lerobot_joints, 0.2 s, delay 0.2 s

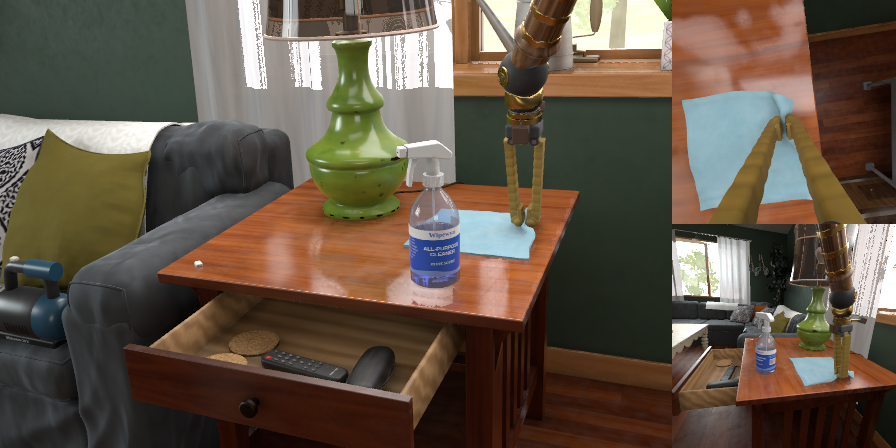R joints -34 50 88 -9 35 42, 866 546 662, 15 -1 -99, 0 -100 0, 4. Camera -645 274 1188, 85 41 -33, 41 -91 -7
{"j1.pos": -34.5, "j2.pos": 49.6, "j3.pos": 88.4, "j4.pos": -8.8, "j5.pos": 35.4, "j6.pos": 41.6, "grip.pos": 3}

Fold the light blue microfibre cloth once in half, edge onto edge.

{"j1.pos": -34.3, "j2.pos": 49.8, "j3.pos": 88.2, "j4.pos": -8.2, "j5.pos": 35.6, "j6.pos": 40.9, "grip.pos": 19}
